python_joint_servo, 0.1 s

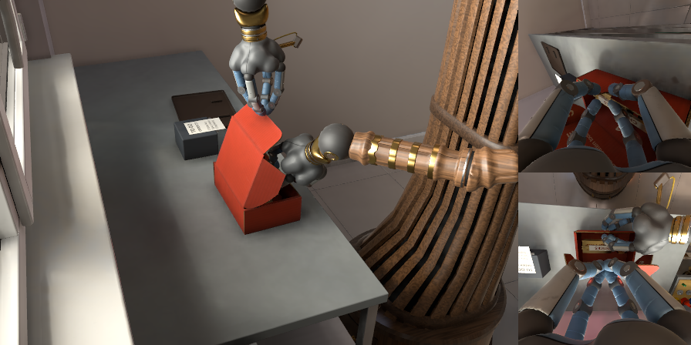R joints 26 80 -95 101 85 -86 26, 611 6 1063, -10 5 -99, 65 76 -3, 0, tips 0 -11 179, 10 -1 181, 2 9 179, -9 1 180. L joints 71 44 -112 107 70 -50 -11, 559 29 877, 14 -71 -69, -65 46 -61, 26, tips 0 23 179, 23 0 179, 0 -23 179, -23 0 179. Torso joints 481. Base. Camera 1021 1135 1675, -28 -78 -56, -94 33 0
right.servo_j([0.456, 1.391, -1.657, 1.763, 1.484, -1.499, 0.447])
right.gripper.move(0.000)
right.move_thumb(0.000, -0.011, 0.179)
right.move_index(0.010, -0.001, 0.181)
right.move_middle(0.002, 0.009, 0.179)
right.move_ring(-0.009, 0.001, 0.180)
left.servo_j([1.240, 0.762, -1.962, 1.861, 1.223, -0.866, -0.197])
left.gripper.move(0.026)
left.move_thumb(0.000, 0.023, 0.179)
left.move_index(0.023, 0.000, 0.179)
left.move_middle(0.000, -0.023, 0.179)
left.move_ring(-0.023, 0.000, 0.179)
torso.move(0.481)
base.move(0.000, 0.000, 0.000)

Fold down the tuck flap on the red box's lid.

right.servo_j([0.456, 1.389, -1.658, 1.761, 1.485, -1.498, 0.443])
right.move_thumb(0.000, 0.014, 0.163)
right.move_index(-0.027, 0.000, 0.152)
right.move_middle(0.000, -0.024, 0.154)
right.move_ring(0.026, 0.000, 0.152)
left.servo_j([1.225, 0.738, -1.971, 1.823, 1.208, -0.845, -0.211])
